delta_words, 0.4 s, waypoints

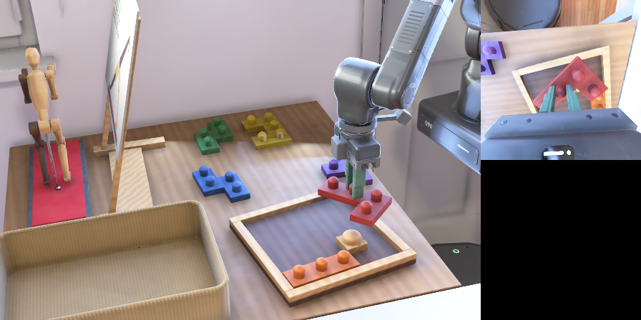R 186 754 1142, 0 100 0, 25 0 -97, 21. Camera 863, -2 51 86, 100 5 0

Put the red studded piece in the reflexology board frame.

R right 29 down 15 near 38 cw 26 close 21
